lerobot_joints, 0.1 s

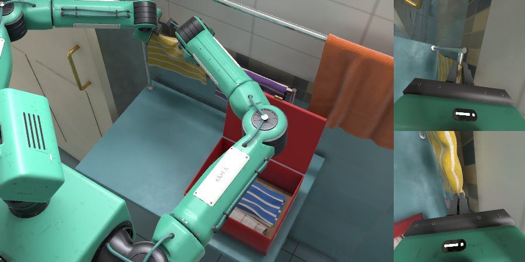R joints 96 10 -94 72 -107 68 -26, 768 45 323, 50 13 -86, 86 2 50, 3. L joints 105 32 -110 84 68 -79 -28, 767 257 318, 46 35 -82, 86 2 50, 13. Torso joints 689. Base. Camera -87 -480 1328, 48 31 -82, 53 -85 -1
{"right_j1.pos": 96.3, "right_j2.pos": 9.8, "right_j3.pos": -94.4, "right_j4.pos": 71.8, "right_j5.pos": -107.3, "right_j6.pos": 68.3, "right_j7.pos": -26.3, "right_grip.pos": 3, "left_j1.pos": 104.7, "left_j2.pos": 32.1, "left_j3.pos": -109.6, "left_j4.pos": 84.2, "left_j5.pos": 67.6, "left_j6.pos": -79.1, "left_j7.pos": -27.5, "left_grip.pos": 12, "t1.pos": 688.7, "forward.pos": 0.0, "left.pos": 0.0, "turn_left.pos": 0.0}

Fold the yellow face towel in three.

{"right_j1.pos": 96.4, "right_j2.pos": 9.8, "right_j3.pos": -94.4, "right_j4.pos": 71.8, "right_j5.pos": -107.2, "right_j6.pos": 68.5, "right_j7.pos": -26.4, "right_grip.pos": 4, "left_j1.pos": 104.8, "left_j2.pos": 32.2, "left_j3.pos": -109.5, "left_j4.pos": 84.4, "left_j5.pos": 67.6, "left_j6.pos": -79.2, "left_j7.pos": -27.5, "left_grip.pos": 9, "t1.pos": 688.7, "forward.pos": 0.0, "left.pos": 0.0, "turn_left.pos": 0.0}
